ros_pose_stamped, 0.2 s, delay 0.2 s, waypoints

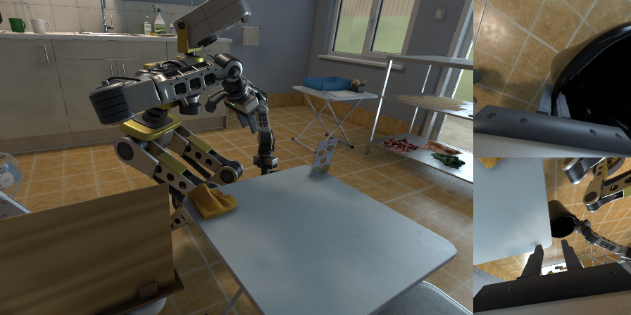R 356 -207 737, 17 48 -86, -85 51 12, 36. L 334 184 346, 11 -5 -99, 92 -38 12, 6. Base. Camera 605 -1009 1012, -31 86 -41, 93 35 4
right_pose: {position: {x: 0.3555, y: -0.2074, z: 0.7373}, orientation: {x: -0.461, y: 0.847, z: 0.177, w: 0.195}}
right_gripper: {position: 0.0360}
left_pose: {position: {x: 0.3341, y: 0.1842, z: 0.3464}, orientation: {x: 0.830, y: 0.555, z: 0.034, w: 0.051}}
left_gripper: {position: 0.0059}
base: {forward: 0.0000, left: 0.0000, turn_left: 0.000}

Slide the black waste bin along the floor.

right_pose: {position: {x: 0.3547, y: -0.2075, z: 0.7372}, orientation: {x: -0.462, y: 0.847, z: 0.177, w: 0.197}}
left_pose: {position: {x: 0.3359, y: 0.1795, z: 0.2914}, orientation: {x: 0.826, y: 0.560, z: 0.037, w: 0.055}}
left_gripper: {position: 0.0004}
base: {forward: -0.0001, left: 0.0000, turn_left: 0.000}
